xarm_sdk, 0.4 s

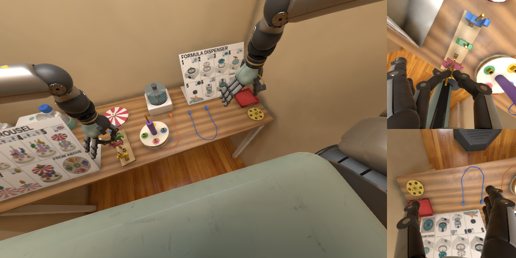R 458 -322 267, 0 0 -100, 0 100 0, 126, tips 0 -75 145, 23 74 147, 0 74 147, -23 74 147. L 468 272 148, -6 7 -100, 57 -82 -9, 0, tips 0 11 144, 23 -89 139, 0 -7 146, -23 -88 141. Base. Camera 120 -19 670, 50 -14 -86, -27 -96 0
right.set_servo_cartesian([457.6, -321.9, 267.3, 179.9, -0.1, 180.0])
right.set_gripper_position(850)
right.move_thumb(0.0, -75.3, 145.1)
right.move_index(23.0, 73.6, 146.7)
right.move_middle(0.0, 73.6, 146.7)
right.move_ring(-23.0, 73.7, 146.7)
left.set_servo_cartesian([468.1, 272.4, 147.7, -175.0, 0.4, 34.9])
left.set_gripper_position(2)
left.move_thumb(0.0, 10.8, 144.2)
left.move_index(23.0, -89.4, 139.4)
left.move_middle(0.0, -7.2, 146.1)
left.move_ring(-23.0, -88.0, 140.7)
base.move(0.0, 0.0, 0.0)

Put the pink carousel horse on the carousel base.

right.set_servo_cartesian([458.1, -322.0, 267.1, 179.9, -0.1, 180.0])
left.set_servo_cartesian([468.3, 271.8, 150.9, -174.9, 0.5, 35.6])
left.set_gripper_position(0)
left.move_thumb(0.0, 2.9, 141.2)
left.move_index(23.0, -80.6, 143.5)
left.move_middle(0.0, 5.5, 139.5)
left.move_ring(-23.0, -89.9, 139.2)
base.move(0.0, -0.1, 0.0)
